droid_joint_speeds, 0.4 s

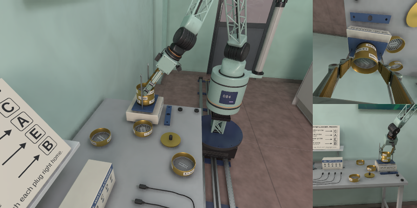R joints 34 28 116 116 -31 -70, 570 -557 190, 0 -56 -83, 100 0 0, 105. Torso joints 35. Base. Camera 1485 -329 701, -82 -16 -55, -19 98 0

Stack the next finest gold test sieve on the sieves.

[0.00, 0.00, 0.01, -0.04, 0.00, 0.04, 0.35, 0.000, 0.000, 0.000, 0.000]
